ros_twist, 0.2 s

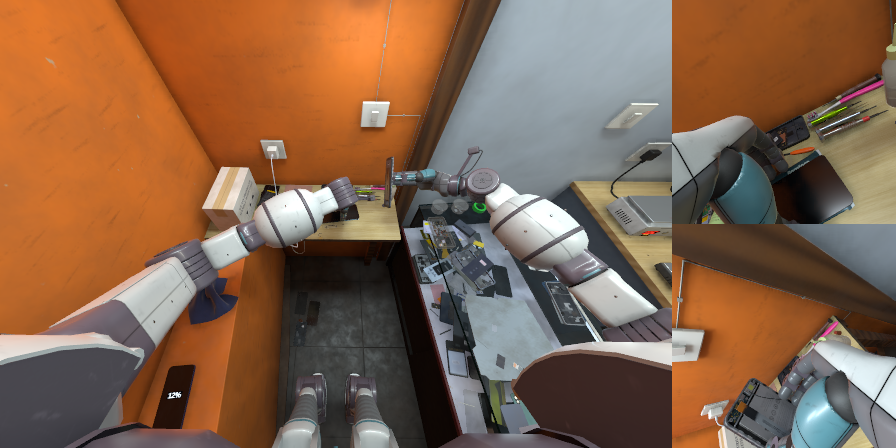R 659 -192 987, 0 100 1, 71 1 -71, 52, tips 21 25 153, 30 95 154, 6 98 155. L 674 -13 796, -1 -1 -100, -99 -17 1, 66, tips 21 -15 153, 30 -101 155, 6 -102 155. Camera 114 1 1525, 55 1 -83, 1 -100 0

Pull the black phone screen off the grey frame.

right_twist: {linear: {x: 0.000, y: 0.000, z: 0.000}, angular: {x: 0.00, y: 0.00, z: 0.00}}
right_gripper: {position: 0.037}
right_thumb: {thumb_x: 0.000, thumb_y: 0.000, thumb_z: 0.000}
right_index: {index_x: 0.000, index_y: 0.000, index_z: 0.000}
right_middle: {middle_x: 0.000, middle_y: 0.000, middle_z: 0.000}
left_twist: {linear: {x: 0.002, y: 0.002, z: 0.122}, angular: {x: 0.00, y: -0.02, z: 0.02}}
left_gripper: {position: 0.067}
left_thumb: {thumb_x: 0.000, thumb_y: 0.000, thumb_z: 0.000}
left_index: {index_x: 0.000, index_y: 0.000, index_z: 0.000}
left_middle: {middle_x: 0.000, middle_y: 0.000, middle_z: 0.000}
